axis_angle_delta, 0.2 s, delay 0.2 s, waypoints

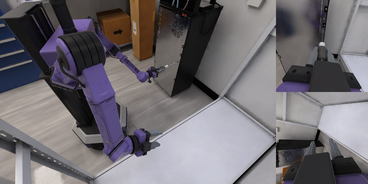R 440 -445 720, 81 31 -50, -21 -64 -74, 47. L 601 243 547, 89 46 -1, 46 -88 -8, 29. Base. Camera 354 -671 1312, 2 65 -76, 100 -6 -3

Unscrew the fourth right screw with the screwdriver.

right position: 0.0 0.0 0.0; rotation: -0.54 0.83 0.09 0.4
left position: 0.3 0.2 0.1; rotation: -0.89 -0.46 0.00 61.8; gripper: 2.0
base: 0.0 0.0 0.0
